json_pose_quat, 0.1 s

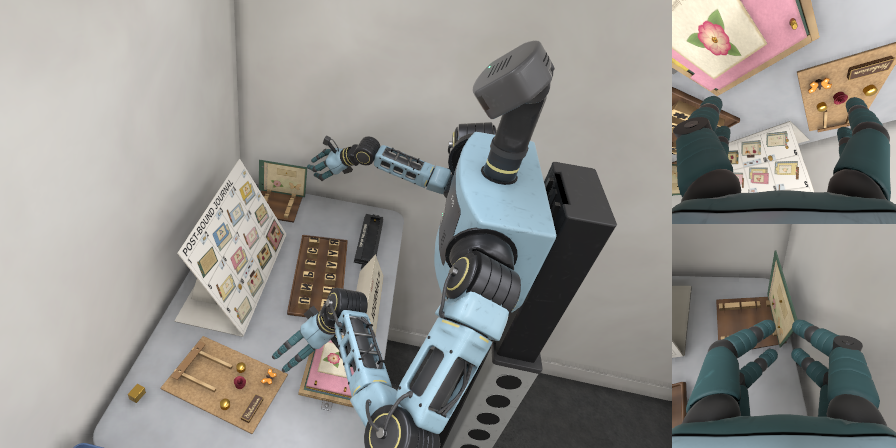R 501 -525 164, 75 -27 -61, -18 -96 21, 16, tips 19 -16 131, 19 16 131, -19 16 131, -19 -15 131. L 380 132 105, 41 -12 -90, 48 87 10, 112, tips 18 72 128, 19 -71 128, -19 -71 128, -19 71 128. Base. Camera 254 830 1083, 9 -76 -64, -98 -19 9
{"right": {"position": [0.501, -0.525, 0.164], "rotation": [0.134, 0.896, -0.040, 0.422], "gripper": 0.016, "thumb": [0.019, -0.016, 0.131], "index": [0.019, 0.016, 0.131], "middle": [-0.019, 0.016, 0.131], "ring": [-0.019, -0.015, 0.131]}, "left": {"position": [0.380, 0.132, 0.105], "rotation": [0.218, 0.251, 0.943, -0.004], "gripper": 0.112, "thumb": [0.018, 0.072, 0.128], "index": [0.019, -0.071, 0.128], "middle": [-0.019, -0.071, 0.128], "ring": [-0.019, 0.071, 0.128]}, "base": [0.000, 0.000, 0.000]}

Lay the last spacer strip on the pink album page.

{"right": {"middle": [-0.019, 0.017, 0.131], "ring": [-0.019, -0.016, 0.131]}, "left": {"position": [0.414, 0.138, 0.111], "rotation": [0.290, 0.041, 0.954, -0.058], "index": [0.019, -0.072, 0.128], "middle": [-0.019, -0.072, 0.128]}}
